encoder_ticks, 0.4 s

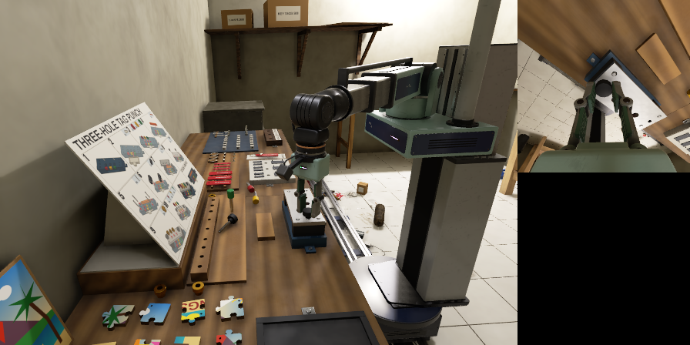R joints -45 89 96 98 0 -89 -1, 510 465 99, 0 0 -100, 72 -69 0, 26. Torso joints 687. Base. Camera 648 1079 443, -3 -93 -37, -100 5 -3
1533,3062,96,98,2048,1037,2039,26,687,0,0,2048

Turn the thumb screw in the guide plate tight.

1532,3060,96,98,2046,1038,2773,16,686,0,0,2048
